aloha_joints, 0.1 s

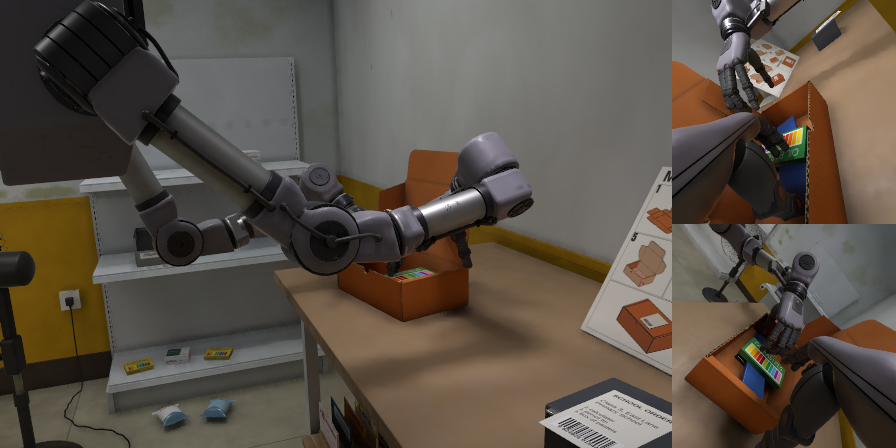R joints 41 7 60 -128 95 85, 603 -114 115, 19 15 -97, -9 99 14, 96, tips 15 -12 123, 26 106 124, 5 106 125, -16 106 121, -40 101 104. L joints 17 -3 89 -147 76 121, 539 37 53, 17 -8 -98, -52 84 -16, 60, tips 15 -9 124, 24 -84 126, 5 -84 125, -14 -85 122, -36 -85 109. Torso joints 482. Base. Camera 7 -941 387, 40 89 -21, 91 -42 -5
[0.296, -0.061, 1.562, -2.571, 1.333, 2.111, 0.63, 0.015, -0.009, 0.124, 0.024, -0.084, 0.126, 0.005, -0.084, 0.125, -0.014, -0.085, 0.122, -0.036, -0.085, 0.109, 0.716, 0.128, 1.050, -2.234, 1.653, 1.481, 1.00, 0.015, -0.012, 0.123, 0.026, 0.106, 0.124, 0.005, 0.106, 0.125, -0.016, 0.106, 0.121, -0.040, 0.101, 0.104, 0.482, 0.000, 0.000, 0.000]

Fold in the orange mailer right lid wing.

[0.291, -0.065, 1.555, -2.598, 1.339, 2.108, 0.61, 0.015, -0.009, 0.124, 0.024, -0.081, 0.125, 0.005, -0.085, 0.125, -0.015, -0.085, 0.122, -0.036, -0.085, 0.109, 0.663, 0.143, 1.145, -2.215, 1.677, 1.514, 1.00, 0.015, -0.012, 0.124, 0.026, 0.106, 0.125, 0.005, 0.107, 0.126, -0.016, 0.106, 0.122, -0.040, 0.105, 0.102, 0.481, 0.000, 0.000, 0.000]
